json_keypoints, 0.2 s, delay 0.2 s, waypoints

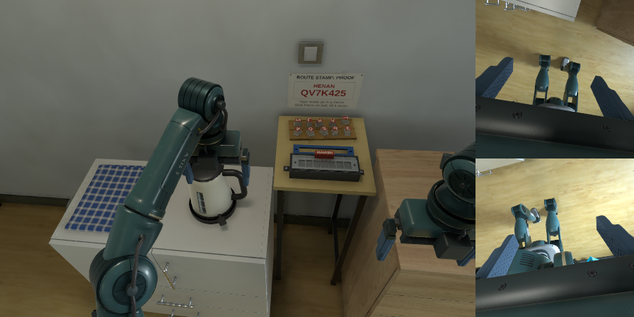R 346 -230 425, 0 0 -100, 0 -100 0, 110. L 506 127 400, 0 0 -100, 0 -100 0, 110. Base. Camera 85 -7 934, 66 13 -74, 11 -99 -8
{"right": {"points": [345.9, -230.4, 545.0, 346.2, -165.4, 425.0, 346.0, -295.4, 425.0]}, "left": {"points": [505.4, 126.8, 520.2, 505.7, 61.8, 400.2, 505.7, 191.8, 400.2]}, "base": [0.0, 0.0, 0.000]}

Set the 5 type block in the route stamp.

{"right": {"points": [346.7, -230.7, 544.9, 346.8, -165.7, 424.9, 346.7, -295.7, 424.9]}, "left": {"points": [505.6, 126.3, 520.1, 505.8, 61.3, 400.1, 505.7, 191.3, 400.1]}, "base": [26.3, -35.8, 0.153]}
